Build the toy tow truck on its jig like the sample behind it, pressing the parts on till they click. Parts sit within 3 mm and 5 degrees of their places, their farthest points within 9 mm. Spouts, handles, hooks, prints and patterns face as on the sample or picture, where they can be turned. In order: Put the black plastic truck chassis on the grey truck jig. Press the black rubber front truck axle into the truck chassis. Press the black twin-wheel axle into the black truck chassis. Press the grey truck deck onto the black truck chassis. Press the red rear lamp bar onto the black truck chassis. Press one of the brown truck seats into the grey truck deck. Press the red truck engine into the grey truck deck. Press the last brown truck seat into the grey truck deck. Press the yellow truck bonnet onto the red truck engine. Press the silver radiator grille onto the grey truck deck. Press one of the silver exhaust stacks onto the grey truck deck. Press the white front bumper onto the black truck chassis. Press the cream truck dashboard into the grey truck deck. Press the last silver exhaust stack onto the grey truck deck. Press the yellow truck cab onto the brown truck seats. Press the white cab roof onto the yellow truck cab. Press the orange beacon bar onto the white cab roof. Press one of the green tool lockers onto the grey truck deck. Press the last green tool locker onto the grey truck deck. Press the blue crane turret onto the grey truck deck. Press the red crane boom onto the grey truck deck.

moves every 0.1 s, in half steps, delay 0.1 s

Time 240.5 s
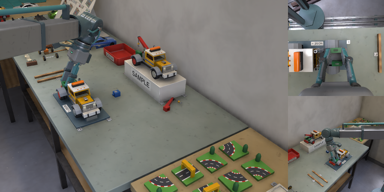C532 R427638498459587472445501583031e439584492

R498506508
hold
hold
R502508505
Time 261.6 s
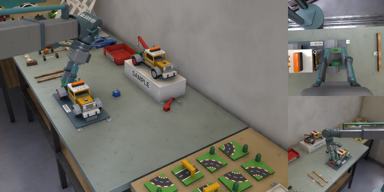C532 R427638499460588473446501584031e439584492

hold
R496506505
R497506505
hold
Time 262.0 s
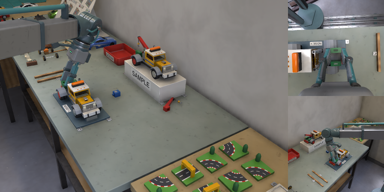C532 R427638499460588473446501584031e439584492

hold
R500508504
R501506507
R503506508
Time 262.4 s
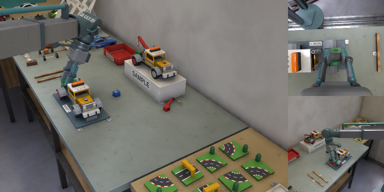C532 R427638500459587473446501584031e439584493

R504506506
R505506504
R505506504
R506506505
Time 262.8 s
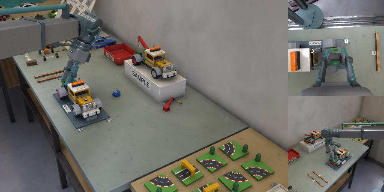C532 R427638500459587473446500584031e439584494

R507506503
R508506502
hold
R506508501
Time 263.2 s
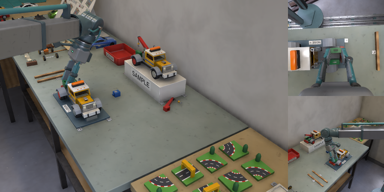C532 R428638501459587473446500584031e440584494

R507506499
hold
R505506498
R506506496
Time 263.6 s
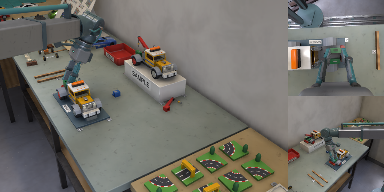C532 R428638501459587474446500584031e440584494

hold
hold
R502506496
R503506495
hold
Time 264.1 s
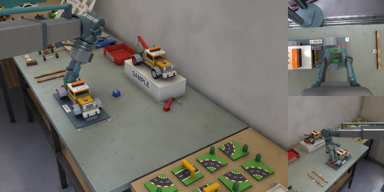C532 R429638500459587474446500584031e441584493

hold
R501506494
hold
hold
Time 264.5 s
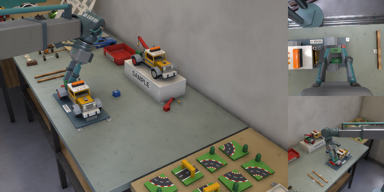C532 R429638500459587474446500584031e441584493

R498508495
R498506495
R498506495
R496506494
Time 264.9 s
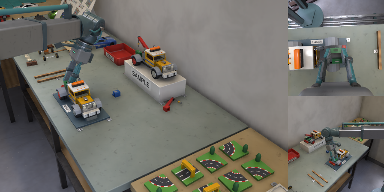C532 R429638499459587474446500584031e441584492

hold
R495506496
R495506496
R495506496
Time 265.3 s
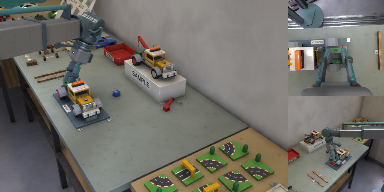C532 R429638499459588474446500584031e440584492

R495506497
R492506498
hold
hold
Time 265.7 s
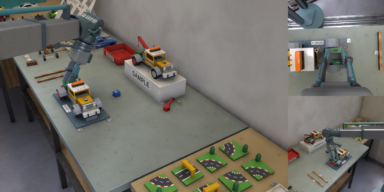C532 R428638498459588474446500584031e440584491

hold
R496506500
R493506501
hold
hold
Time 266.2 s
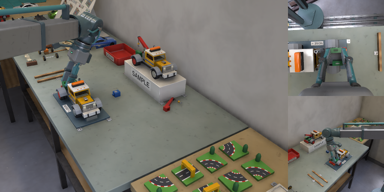C532 R427638498460588474446500584031e439584491

R495506502
R494506504
hold
R496506505
R493506506
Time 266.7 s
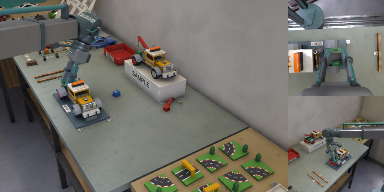C532 R427638499460588474446501584031e439584492

hold
hold
R496508503
R496506505
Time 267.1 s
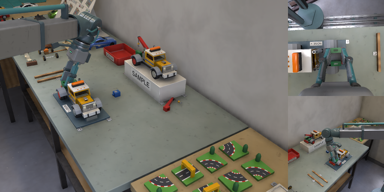C532 R427638499460588473446501584031e438584492

hold
R497506505
R497506505
R499508506
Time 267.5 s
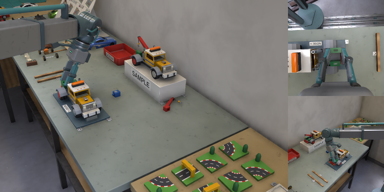C532 R426638500460588473446501584031e438584493

R502506505
R504506506
hold
R506506505
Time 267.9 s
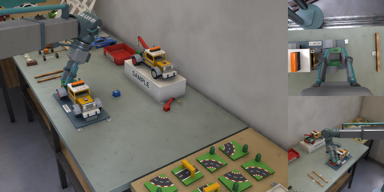C532 R427638500459587473446501584031e439584493

R506508505
R509506504
R508506502
R509506500
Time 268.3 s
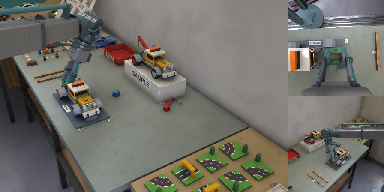C532 R427638501459587473446500584031e440584494

hold
R506506496
R504506495
R504506495
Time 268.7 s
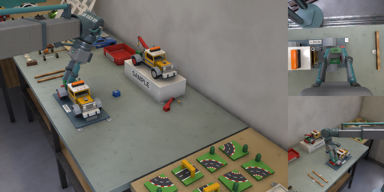C532 R428638501459587474446500584031e440584494

hold
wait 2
R499500497
R496498494
R495494491
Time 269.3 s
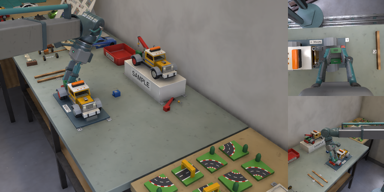C532 R428638500459587474446500584031e440584493

R494490490
hold
hold
hold
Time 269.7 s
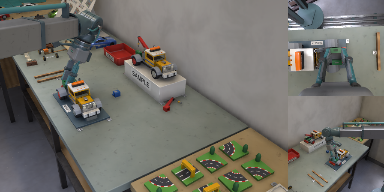C532 R428637499460588474446500584031e439583492

hold
R500486500
R500470500
R500440500
R504418497498506499500
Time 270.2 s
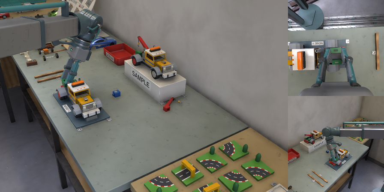C532 R428635499460588474446500584031e439581492

R514412493495520496500
R527422486493540492500
R542448478487562490500
R556472471483582490500
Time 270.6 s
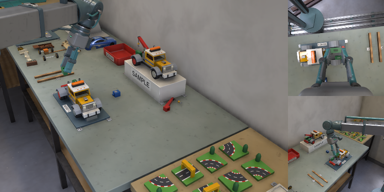C532 R429621498459588476455503589031e441569489

R565490466478596490500
R569496466477602493500
R570500464473604496500
R570500464471604500500
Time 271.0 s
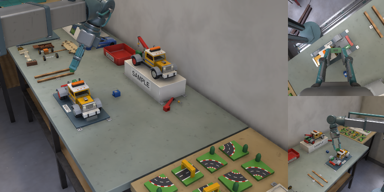C532 R439618493455589488504515599031e451566478

R571502463471604504500
R571500463471604506500
R573500463471604511500
R570500464468602516500
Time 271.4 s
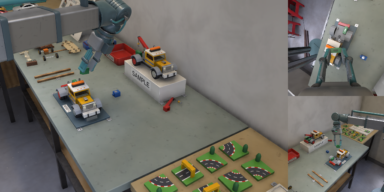C532 R451618487451587503558530575031e463566466

R572502465468602520500
R570502464467600524500
R570500464465598528500
R570500464465598532500
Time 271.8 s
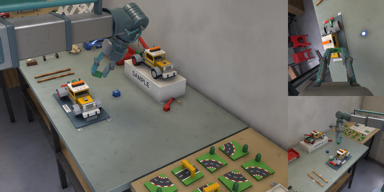C532 R463618481448584517585548524031e475568454

R572500465462596538500
R572502465463594540500
R570502464462592544500
R570502464462590548500
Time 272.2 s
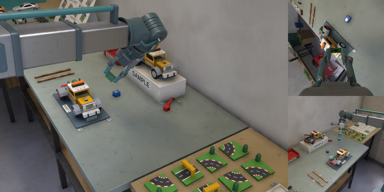C532 R477618474445577532566564461031e489572439

R571500463460588552500
R573502463461584555500
R570512464459582558500
R570526464459580563500
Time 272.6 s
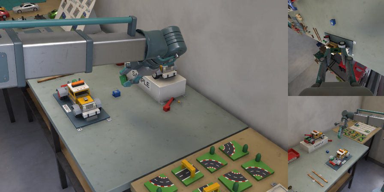C532 R487618469443569543523565427031e498575431

R570552464458578566500
R572576465460574567500
R569600466459568569500
R565612469461564568500
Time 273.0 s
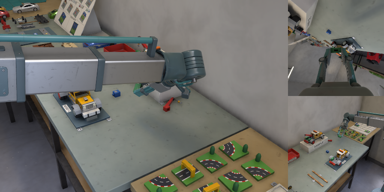C532 R499625463441559555466543417031e510587421

R555612473466552559500
R543606478473540547500
R527582486482524529500
R515558492491512515500
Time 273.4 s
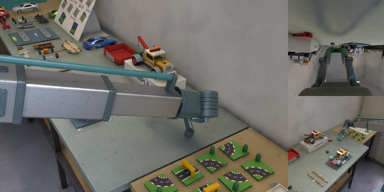C532 R508643458440549563431508428031e520608413

R506534496
R503518499
R500510500
R499506502
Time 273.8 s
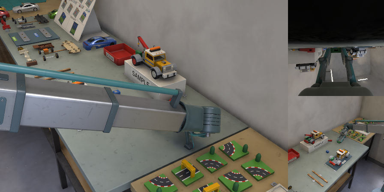C532 R510651457440548564427500432031e522616412

hold
hold
R500504500
R503502499501500498510
hold
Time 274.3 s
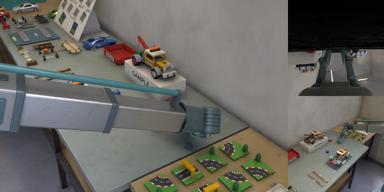C532 R510652457440548564427500432031e523616412

hold
hold
R500498500
R500488500
R500476500499500497500
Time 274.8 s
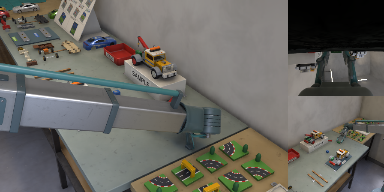C532 R511652457441548565427501432041e523616412

R500460500500496491500
R499454502500490480505
R497462501503480461500
R496476503503468442500
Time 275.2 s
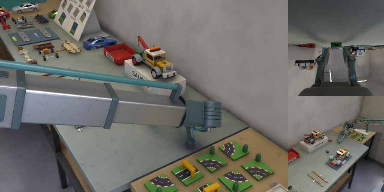C532 R511646457442551563428504431041e522610412

R496488505504454427500
R495492506502442417500
R495494506498434415500
R496496505494428415500
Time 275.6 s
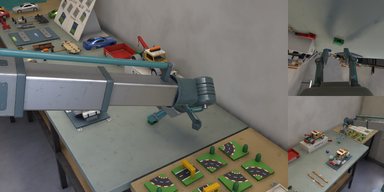C532 R510643458451570552453529417046e516597418

R495496506488422422500
R495496506482416425500
R494496508477412432500
R493498506473410436500
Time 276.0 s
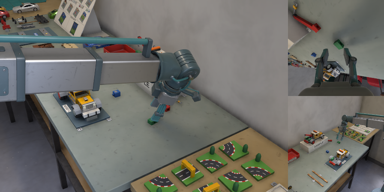C532 R509643459472591530508534406046e504586429

R493498506466410444500
R495498506461408451500
R494498508456408457500
R494500508449406463500
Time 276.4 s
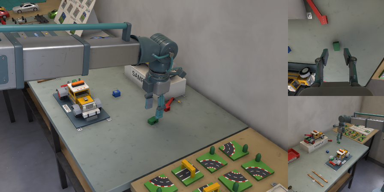C532 R508642460496600504562506422046e491582443

R494502508444408469500
R494502508437410475500
R495502506432414481500
R495502506427416486500
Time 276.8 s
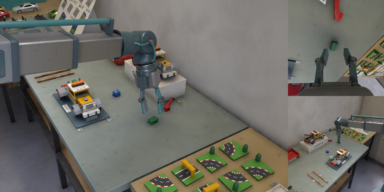C532 R507643461520595478591473468046e478584457

R495502506422420492500
R495502506417424498500
R495502506414432504500
R495504506415440506500
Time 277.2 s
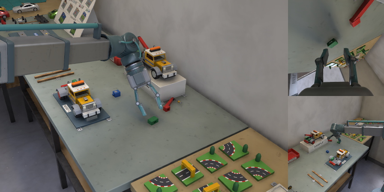C532 R506643462542578454590467527046e466593469

R496504505424452506500
R496504505438464506500
R496504503458478505500
R499506502476488504500
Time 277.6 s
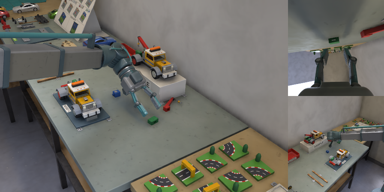C532 R505644463557555439577491563046e459605478

R500514500
R500520500
R500518500
hold
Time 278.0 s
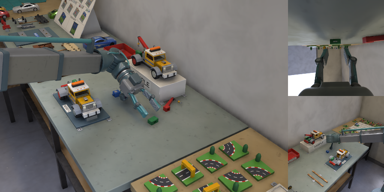C532 R505646463559550436573500568046e458609480

hold
hold
R500508500
R500516500499500502500
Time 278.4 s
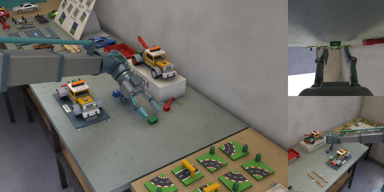C532 R505647463559550437573499568046e458610480

R500524500
R500526500
R500520500
hold
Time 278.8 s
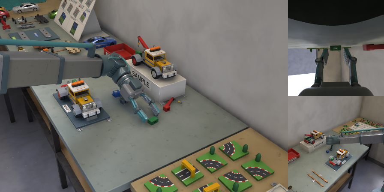C532 R505651463559550436573500568046e458613480

hold
hold
R500502500500500500460
R500502500500500500460
R500500500500500500460
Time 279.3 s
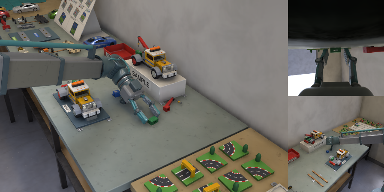C532 R505652463559550436573500568046e458614480

R500500500
R500500500500500500463
hold
hold
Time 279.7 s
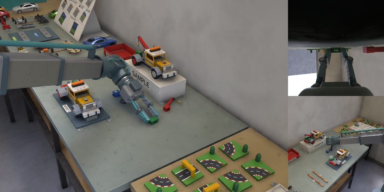C532 R505652463559550436573500568031e458615480

hold
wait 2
R500488500
R496472500501500503500
R483444508499498511500
